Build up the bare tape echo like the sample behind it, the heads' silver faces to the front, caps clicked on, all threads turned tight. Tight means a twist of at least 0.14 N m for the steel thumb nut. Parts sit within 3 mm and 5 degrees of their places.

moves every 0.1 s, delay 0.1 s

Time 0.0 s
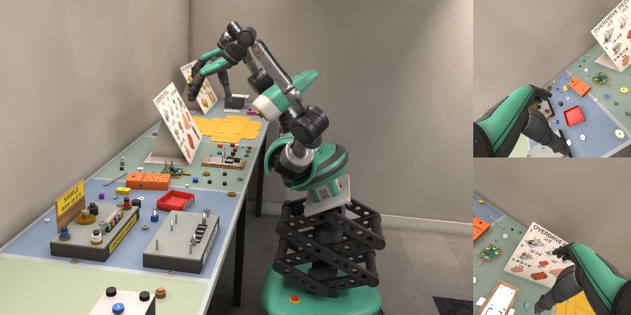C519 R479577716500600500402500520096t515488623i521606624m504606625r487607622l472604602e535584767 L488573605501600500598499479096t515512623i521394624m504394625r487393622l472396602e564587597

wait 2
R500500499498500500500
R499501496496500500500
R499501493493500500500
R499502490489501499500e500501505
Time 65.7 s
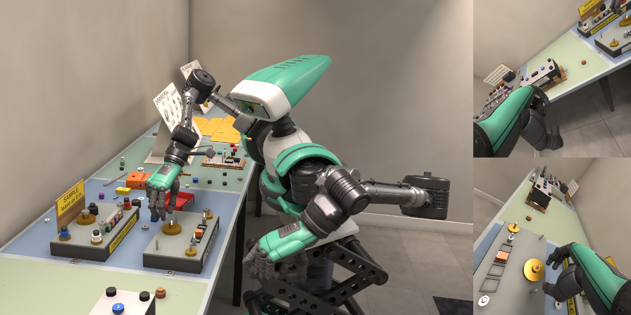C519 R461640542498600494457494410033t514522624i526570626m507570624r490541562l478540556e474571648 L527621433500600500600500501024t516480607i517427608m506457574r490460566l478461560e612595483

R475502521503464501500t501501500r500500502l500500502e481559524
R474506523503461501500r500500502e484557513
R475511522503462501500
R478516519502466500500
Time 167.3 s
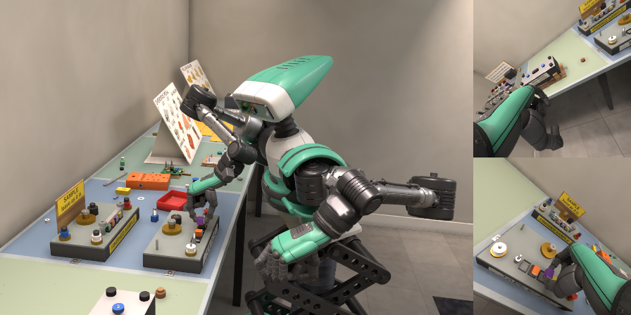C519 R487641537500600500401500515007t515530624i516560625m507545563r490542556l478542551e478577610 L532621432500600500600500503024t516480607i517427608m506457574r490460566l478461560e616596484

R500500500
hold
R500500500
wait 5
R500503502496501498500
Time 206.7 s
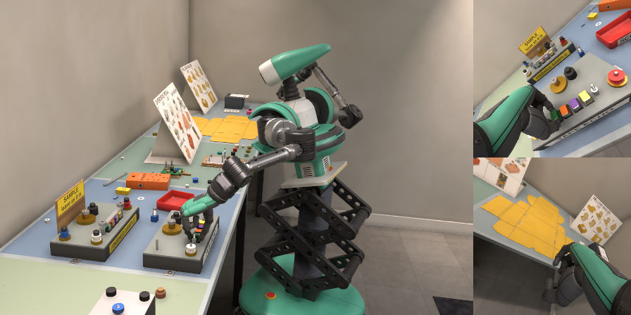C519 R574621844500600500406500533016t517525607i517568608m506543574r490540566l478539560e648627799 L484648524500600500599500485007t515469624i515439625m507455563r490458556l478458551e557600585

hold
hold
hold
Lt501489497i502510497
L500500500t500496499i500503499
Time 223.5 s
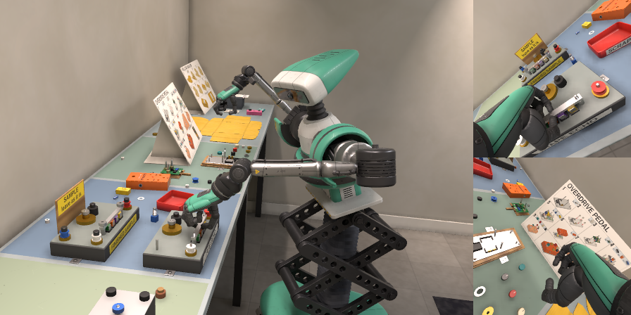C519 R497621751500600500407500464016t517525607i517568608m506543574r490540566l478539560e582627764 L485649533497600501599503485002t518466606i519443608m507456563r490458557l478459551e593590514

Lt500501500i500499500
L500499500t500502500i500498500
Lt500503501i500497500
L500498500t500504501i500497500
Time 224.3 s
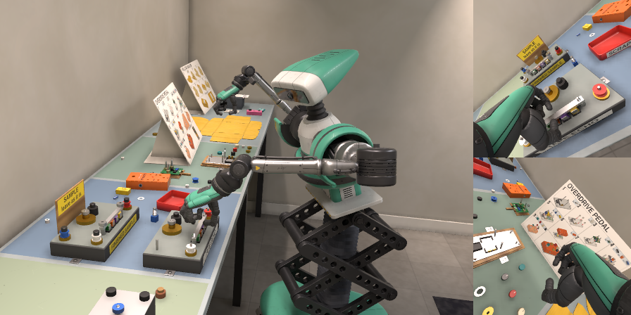C519 R497621751500600500407500464016t517525607i517568608m506543574r490540566l478539560e582627764 L486645533497600501599503485010t517471607i518436608m507457568r490459560l478461555e593590515

L500487500m500499504r500500502l501500502
Lm500499502r500500502
Ll501500502
Lm499500501r500500502l500500502
Lr500500502
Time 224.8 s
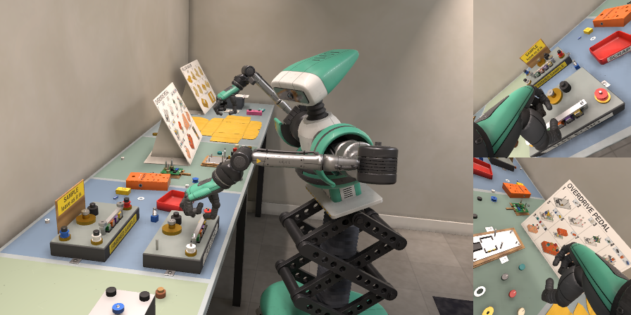C519 R497621751500600500407500464016t517525607i517568608m506543574r490540566l478539560e582627764 L486641533497600501599503485010t517471606i518436608m507456573r490460564l479461558e594589515

Lt500501501i500498502m500500501
Lt501507509i499490511m500499510
Lt501518517i501476517m499486535
Lt500531517i504465514m499463548
Lt500530509i504472505m500442539
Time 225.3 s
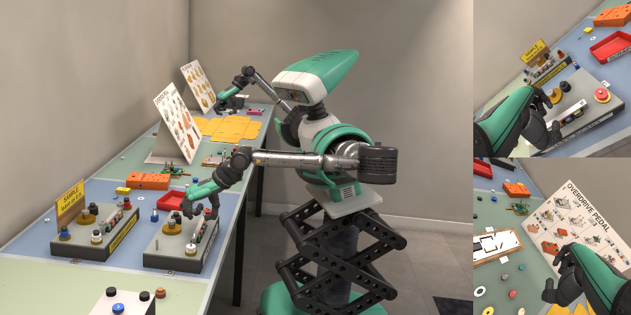C519 R497621751500600500407500464016t517525607i517568608m506543574r490540566l478539560e582627764 L486641533497600501599503485022t518477615i517425619m506456586r490460566l479461559e594589515

Lt497524501i505486500m501455519
Li504494498m501473502
Lt497507498m501488499
hold
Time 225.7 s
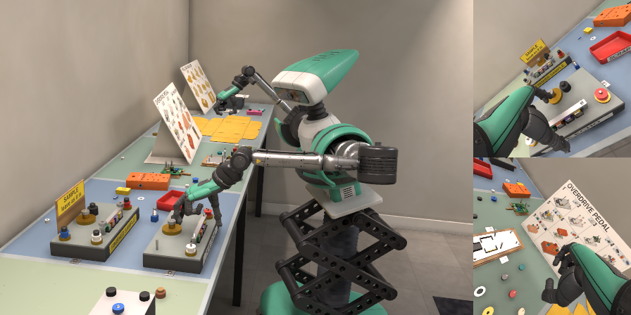C519 R497621751500600500407500464016t517525607i517568608m506543574r490540566l478539560e582627764 L486641533497600501599503485095t516510624i522399626m506401626r490460566l479461559e594589515

hold
Li500497499
hold
hold
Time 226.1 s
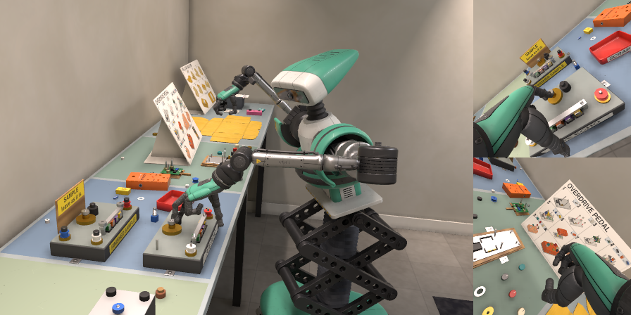C519 R497621751500600500407500464016t517525607i517568608m506543574r490540566l478539560e582627764 L486641533497600501599503485096t515513623i524396625m506394625r490460566l479461559e594589515

hold
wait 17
L501492500
L502486501
L504483501
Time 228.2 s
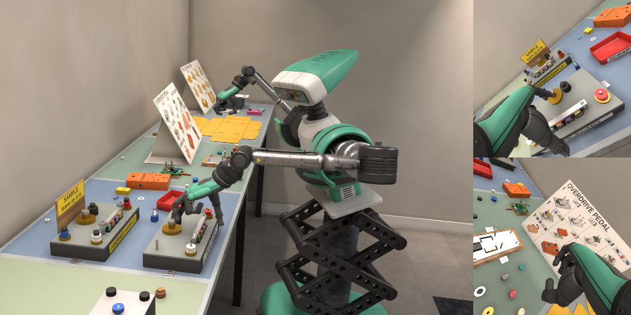C519 R497621751500600501407500464016t517525607i517568608m506543574r490540566l478539560e582627764 L486639533497600501599503485096t515512623i524395625m506394625r490460566l479461559e594589515

L506487502e505498501
L507494501e505502500
L507500501
L505504501
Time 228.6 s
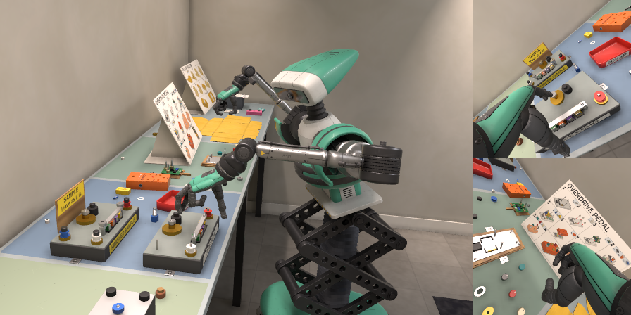C519 R497621751500600500407500464016t517525607i517568608m506543574r490540566l478539560e582627764 L488635533497600501599503485096t515513623i524395625m506394625r490460566l479461559e596589515

L503503501
hold
hold
hold
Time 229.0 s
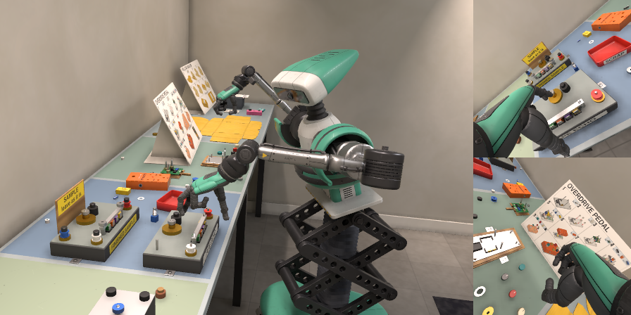C519 R497621751500600500407500464016t517525607i517568608m506543574r490540566l478539560e582627764 L489637534497600501599503485096t515513623i524395625m506394625r490460566l479461559e597591514

hold
B499500500
B491503501
B476507501
B463511502
B460511502
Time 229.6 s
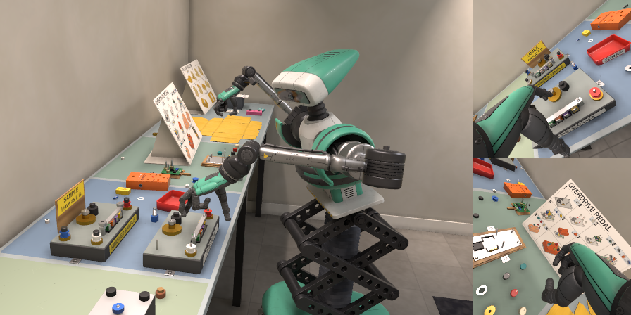C519 R499622751501600500407501464016t517525607i517568608m506543574r490540566l478539560e586627763 L491637533498600500599502485096t515512623i524395625m506394625r490460566l479461559e601591514

B469509502
hold
hold
hold
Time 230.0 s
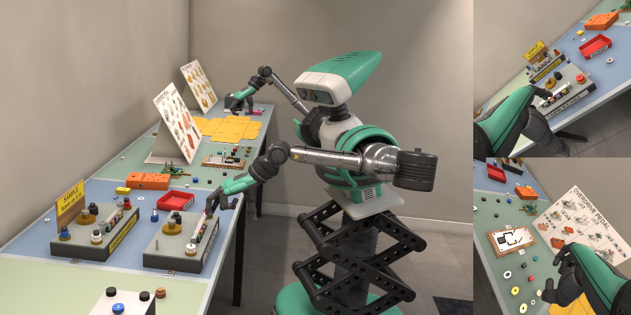C519 R515620749499600501407499464016t517525607i517568608m506543574r490540566l478539560e598627762 L508636531497600501599504486096t515513623i524395625m506394625r490460566l479461559e615591513

hold
hold
hold
hold
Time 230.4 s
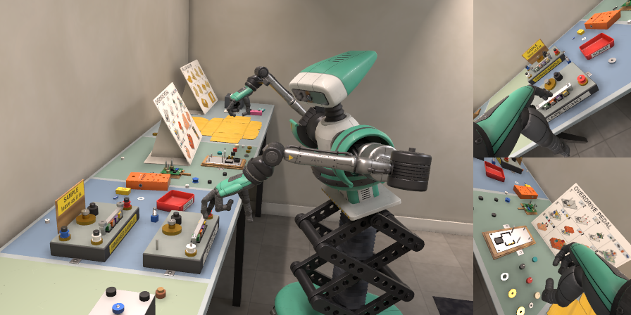C519 R512621749500600500407500464016t517525607i517568608m506543574r490540566l478539560e597627762 L506636532497600501599503486096t515513623i524395625m506394625r490460566l479461559e614591513

hold
hold
hold
hold
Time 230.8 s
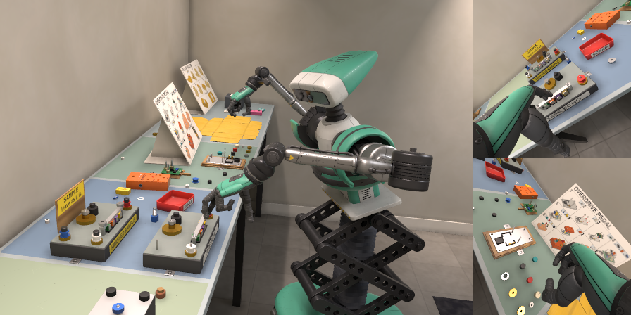C519 R512621749500600500407500464016t517525607i517568608m506543574r490540566l478539560e598627762 L506637532498600501599503486096t515513623i524395625m506394625r490460566l479461559e614591513

hold
hold
L500500500
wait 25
L499493504t500493502i500503501m500503501
L497486509500499500500t500487502i500508501m500509501
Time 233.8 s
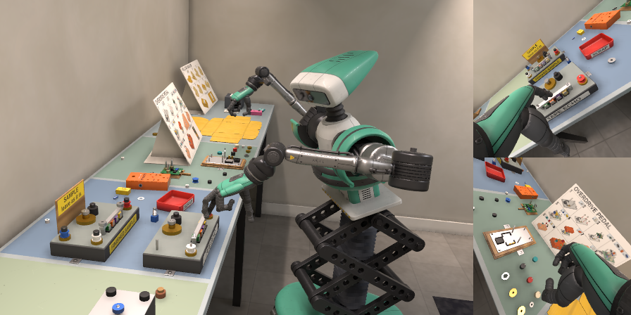C519 R512621749500600500407500464016t517525607i517568608m506543574r490540566l478539560e598627762 L506637532497600501599503486096t515513623i524395625m506394625r490460566l479461559e614591513

L495484517t500484501i500512500m500513500
L492487526500498500500t500488500i500509500m500511500
L488492537500496499500t500491499m500511499
L484495547500495499500t500489500i500506499m500512500
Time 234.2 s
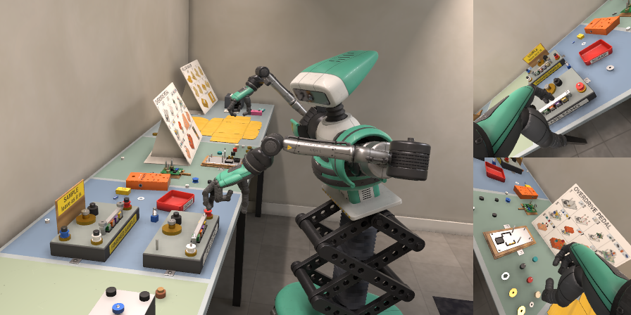C519 R512621749500600501407500464016t517525607i517568608m506543574r490540566l478539560e598627762 L504631538498600500599503487075t515497625i523408626m506406625r490460566l479461559e611584515

L482499557500494500500t500486500i500510500m500512500
L480501563501493500500t500486500i500510499m500512500
L479505566501492500500t500490500i500511500m500512500e456464533
L479509565501491499500t500498500i500512500m500507500e451481527
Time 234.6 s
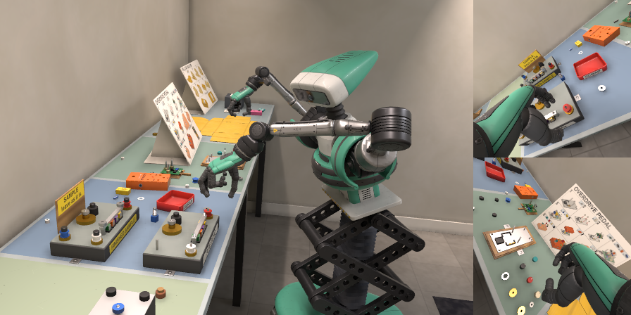C519 R512621749500600501407500464016t517525607i517568608m506543574r490540566l478539560e597627762 L498631558499600500600501496050t515483624i523417626m506420625r490460566l479461559e600566525

L481517560501492499500t500499500i500511500m500505500e450498519
L483523552501493500500t500498500i500505500m500503500e451508515
L487529540501494500500e457515510
L491531529500495501500t501489498i500504499m500506498r500500498l500500499e464520505
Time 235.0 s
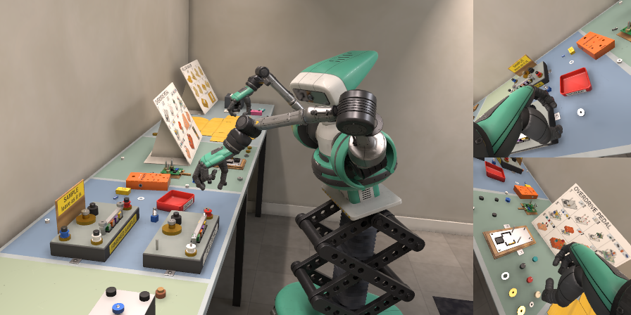C519 R512621749500600501407500464016t517525607i517568608m506543574r490540566l478539560e598627762 L490637583500600500600500506036t515479624i523429625m506428625r490460566l479461559e580562535

L495529517t500499500i500501500m500501500r500500501l500500501e474523499
L497524508500499500500t501493498i500505499m500504499r500500499l500500499e483521496
L499516502501499500500t500504501i500499500m500497501r500500501l500500501e491517494
L500509500e496511495
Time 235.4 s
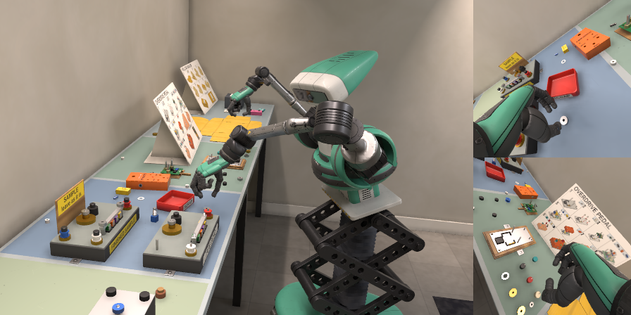C519 R512621749500600501407500464016t517525607i517568608m506543574r490540566l478539560e598627762 L488648591500600499599500511028t515474624i523431625m506432625r490460566l478461559e568570536

Lm500497501e499505497
hold
L500500500
hold
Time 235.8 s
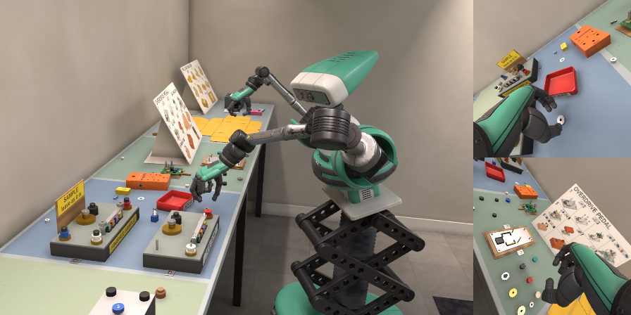C519 R512621749500600500407500464016t517525607i517568608m506543574r490540566l478539560e598627762 L488650591500600500599500512032t515476624i523430625m506429625r490460566l478461560e567573535

hold
hold
hold
L501505498e499506497
L501511497e498512494
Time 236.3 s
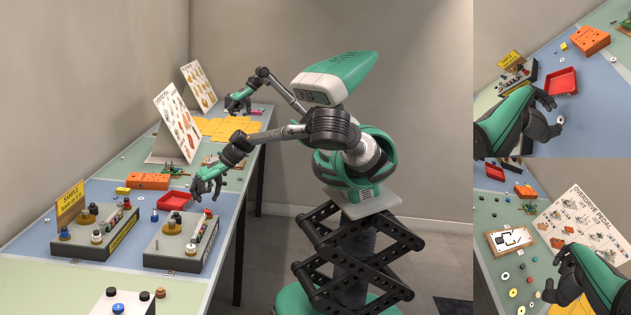C519 R512621749500600500407500464016t517525607i517568608m506543574r490540566l478539560e598627762 L488651591500600500599500512032t515476624i523430625m506429625r490460566l478461560e567573535

L501517496e496518492
L500518498e495520492
L500515499e495518494
L500513499e496514496
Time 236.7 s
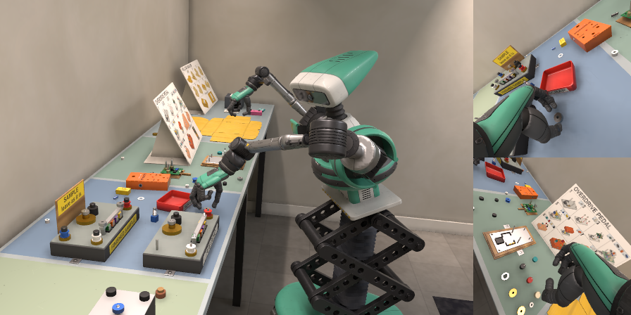C519 R512621749500600500407500464016t517525607i517568608m506543574r490540566l478539560e597627762 L488657590500600500599500512032t515476624i523430625m506429625r490460566l478461560e566579532

L500507500e498507498
Le500503498
hold
hold
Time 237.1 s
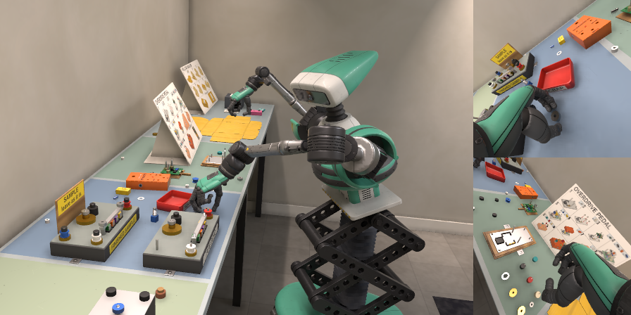C519 R512621749500600500407500464016t517525607i517568608m506543574r490540566l478539560e597627762 L488659590500600500599500511032t515476624i523430625m506429625r490460566l478461560e565583531

Lt500501500
Lt500495500i500503501m500505500
hold
Li500504500m500505500
Lt500494500i500506500m500505500
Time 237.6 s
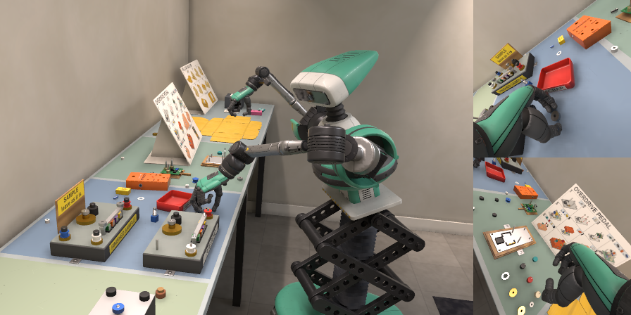C519 R512621749500600500407500464016t517525607i517568608m506543574r490540566l478539560e598627762 L488659590500600500599500511028t515475625i523432626m506433625r490460566l478461560e565583531

Lt500494500i500506500m500505500
Li500505500m500505500
Lt501493500i500506500m500505500
Lt501493500i500506500m500505500
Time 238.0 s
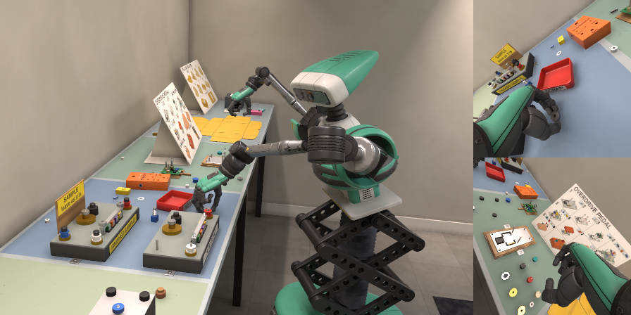C519 R512621750500600500407500464016t517525607i517568608m506543574r490540566l478539560e598627762 L488659590500600500599500511019t514472625i523438626m506439625r490460566l478461560e565583531

Lt501496499i500502499m500501499
Lt501492497i500502498m500502498l501500499
Lt501487496i499504498m500503498r500500497l501499498
Lt501484495i499506498m500505498l501500497
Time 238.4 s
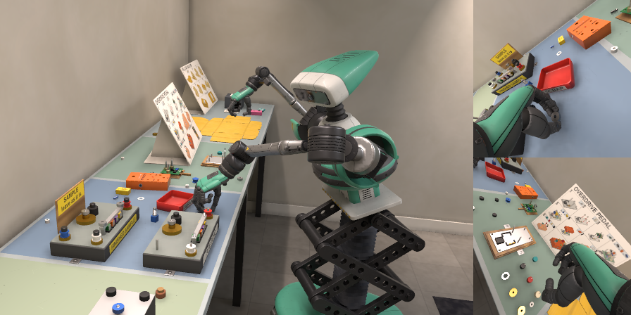C519 R512621749500600500407500464016t517525607i517568608m506543574r490540566l478539560e598627762 L488659590500600500599500511016t515471625i524440626m506441625r490460566l478461559e565583531

L500496499t501486496
L500487498r500500497l500500498
L499475496500499500500t501490497l501500498
L500467494500498500500t501491498i499505499m499504499r500500497l501499498
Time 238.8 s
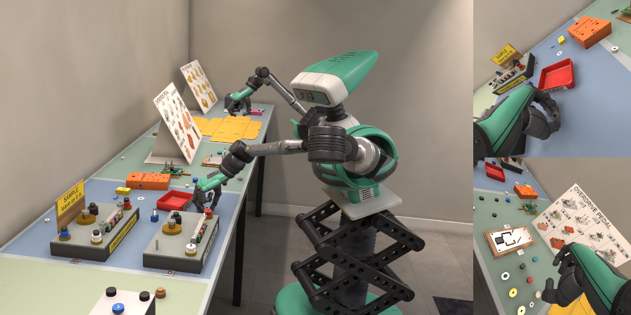C519 R512621749500600500407500464016t517525607i517568608m506543574r490540566l478539560e598627762 L488658590500600500599500511014t515469624i524439626m507441625r491460563l479461557e566582531

L500463487500497500500r500500497l500499498
L500461478500497500500l500500498
L499462466500496500500i499506498r499499497l500500498
L499467456500495500500e525502485
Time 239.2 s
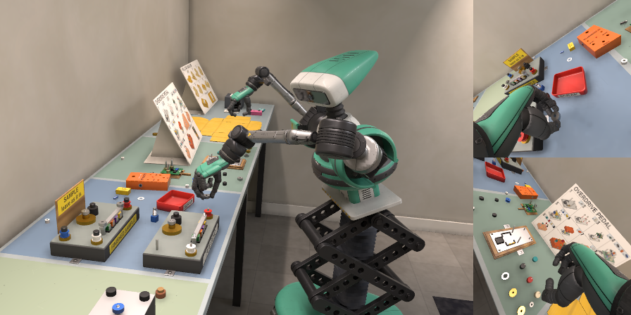C519 R512621750500600500407500464016t517525607i517568608m506543574r490540566l478539560e598627762 L488644585500600500599500515014t515469625i524439626m506441625r491460559l479460554e571578529

L498474446500493500500e525509483
L498481438500493500500r500499499l500499499
L497488431499493500500
L497493428499492500500
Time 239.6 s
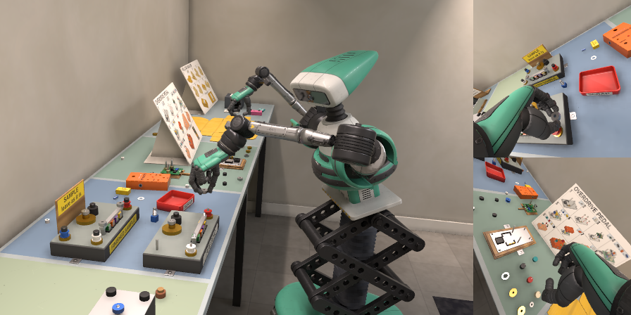C519 R512621749500600500407500464016t517525607i517568608m506543574r490540566l478539560e598627762 L486633565500600501597500523014t515469625i524440626m506441625r490459557l479460552e581580522

L498497429500492500500t501489497m500504498r500498499l500499499
L498500431500493500500t501488497i498506498
L498503437499495500500t502487497i498507498m500505498
L498506447499496500500
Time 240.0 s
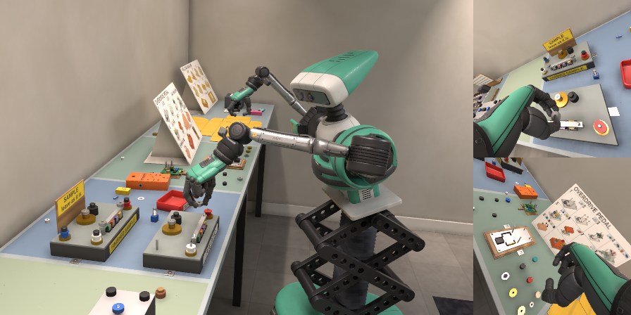C519 R512621749500600500407500464016t517525607i517568608m506543574r490540566l478539560e598627762 L485631537500600501595500533014t515469625i524440626m506441625r490457556l478458551e589585517

L498509461e502511496
L499512475500498500500t501488496i499508497
L499512487
L500508495t500492498i499506498m500503499
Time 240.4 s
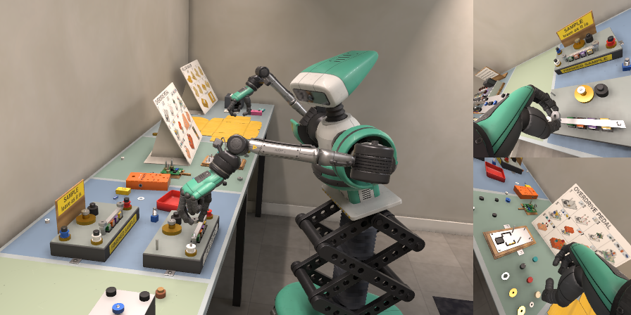C519 R512621749500600500407500464016t517525607i517568608m506543574r490540566l478539560e597627762 L484635520500600501593499536014t515469625i523439626m506441625r490457556l478458551e591589516

L500504499
hold
Lt501490497
hold
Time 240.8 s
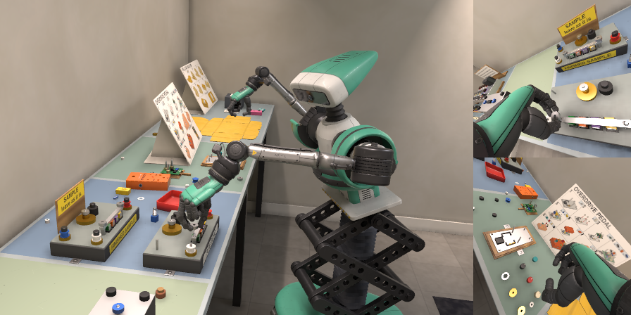C519 R512621749500600500407500464016t517525607i517568608m506543574r490540566l478539560e597627762 L484637518500600500593500537014t515470625i523440626m506441625r490457556l478458551e591590515

hold
hold
hold
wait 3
L501501499499500501500
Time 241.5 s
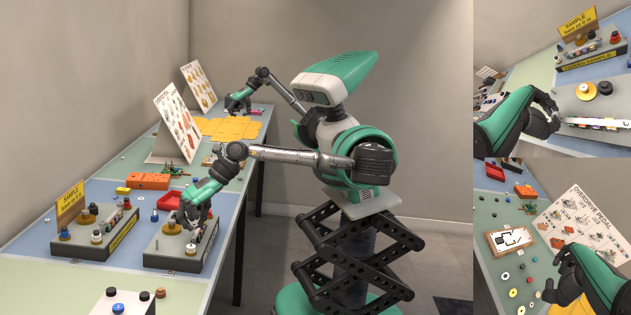C519 R512621749500600500407500464016t517525607i517568608m506543574r490540566l478539560e597627762 L484637518500600500593500537014t515469624i523439626m506441626r490457556l478458551e591590515

L501502499498500501500
L502503499498500502500t500491498m500503498
L501502499498500502500
L501503500
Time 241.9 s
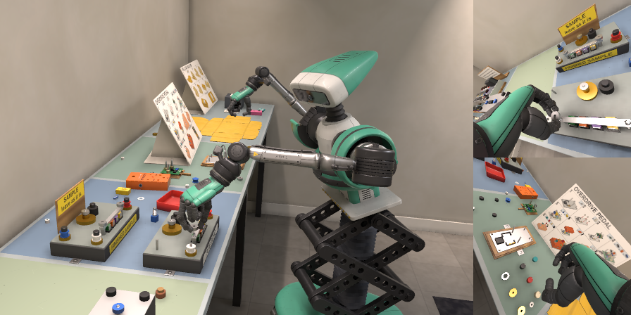C519 R512621749500600500407500464016t517525607i517568608m506543574r490540566l478539560e597627762 L484638518498600498593502537014t514469624i523440626m506441625r490457556l478458551e592590515

L501503500
L501504500
L500504499
L500504500
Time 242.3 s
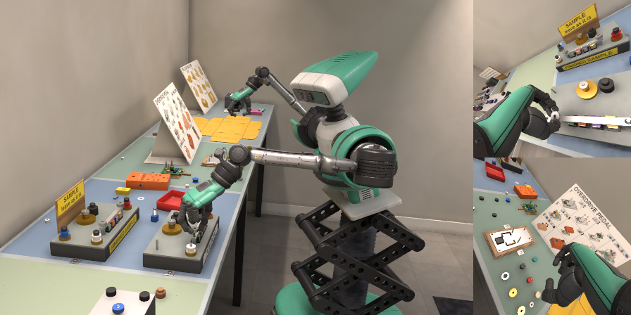C519 R512621749500600500407500464016t517525607i517568608m506543574r490540566l478539560e597627762 L484639518498600498593503537014t514469625i523440626m506441625r490457556l478458551e592591515

L500504500
hold
hold
hold
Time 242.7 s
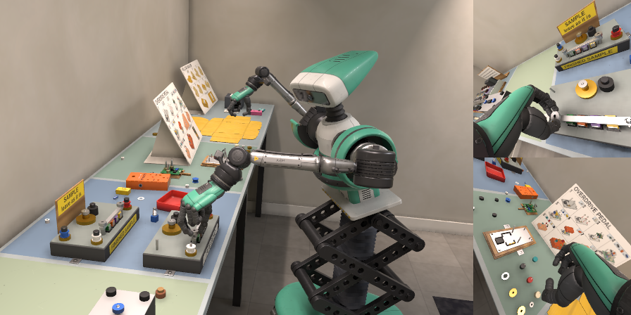C519 R512621749500600500407500464016t517525607i517568608m506543574r490540566l478539560e597627762 L484641518498600498593503537014t514469625i523440626m506441625r490457556l478458551e592591515

L500501500t501493498i500504498m500502499
L500502500t500498500i500501500m500501500
L500502500t500501500i500499500m500499500
L501501501t500501500i499498500m500499500
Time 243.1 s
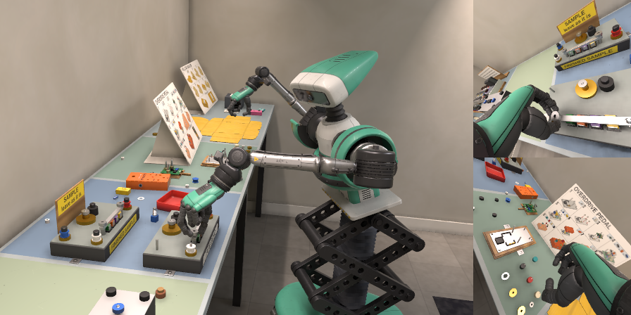C519 R512621749500600500407500464016t517525607i517568608m506543574r490540566l478539560e597627762 L484641518498600498593503537016t514470625i524439626m506440625r490457556l478458551e592591515

L502500508501500498500t500502500m500498500
L503501515502500497500t500502500i500497500m500497500
L502500520502500497500i500498500m500498499
L500500519t500502500i500498500
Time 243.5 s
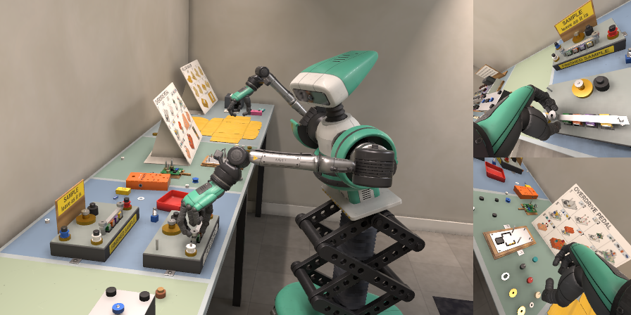C519 R512621749500600501407500464016t517525607i517568608m506543574r490540566l478539560e597627762 L485642521500600499593501537023t514472625i523436626m506432627r490457556l478458551e592591515

L490500504i500499500m500507497
L482500487m500507497
L489500479m500503499
L503500481t501499500m500499501r500502503l501502502
